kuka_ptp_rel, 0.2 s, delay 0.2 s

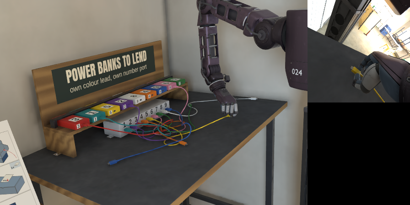R joints -1 116 -86 122 3 31 3, 80 -359 869, 1 0 -100, 7 100 0, 2, tips 14 28 90, 16 48 92, 5 36 56, -8 34 50, -18 33 45. Torso joints 691. Base. Camera 936 563 1322, -47 -83 -29, -85 51 -9

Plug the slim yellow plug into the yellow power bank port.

PTP_REL {A1 -2.98, A2 2.81, A3 3.66, A4 -1.03, A5 -4.97, A6 4.05, A7 -0.49}
GRIP(0.0)
SET_middle({middle_x 0.0, middle_y 1.0, middle_z -0.5})
SET_ring({ring_x 0.1, ring_y 0.9, ring_z -0.6})
SET_little({little_x -0.2, little_y 1.0, little_z -0.5})
